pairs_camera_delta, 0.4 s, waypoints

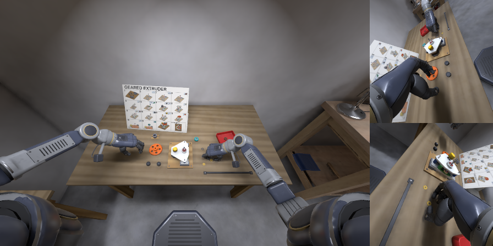R 157 217 768, 0 65 76, -98 -14 12, 12, tips 17 28 107, 18 66 108, 7 44 74, -10 40 66, -21 39 60. L -259 150 665, 1 64 77, -94 27 -22, 39, tips 15 -20 124, 23 -74 125, 6 -74 125, -10 -40 66, -22 -39 59. Base. Head 0 50. Camera 733, 0 -64 -77

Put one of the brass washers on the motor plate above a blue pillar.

R: position x=+1 y=+6 z=+7 rotation rx=+0.1 ry=+0.0 rz=+0.0 thumb thumb_x=+0 thumb_y=+0 thumb_z=+0 index index_x=+0 index_y=+0 index_z=+0 middle middle_x=+0 middle_y=+0 middle_z=+0 ring ring_x=+0 ring_y=+0 ring_z=+0 little little_x=+0 little_y=+0 little_z=+0 | L: position x=+0 y=+0 z=+0 grip=-1 thumb thumb_x=+0 thumb_y=+0 thumb_z=+0 index index_x=+0 index_y=-1 index_z=+0 middle middle_x=+0 middle_y=+0 middle_z=+0 ring ring_x=+0 ring_y=+0 ring_z=+0 little little_x=+0 little_y=+0 little_z=+0 | base forward=+0 left=+0 turn_left=+0.0
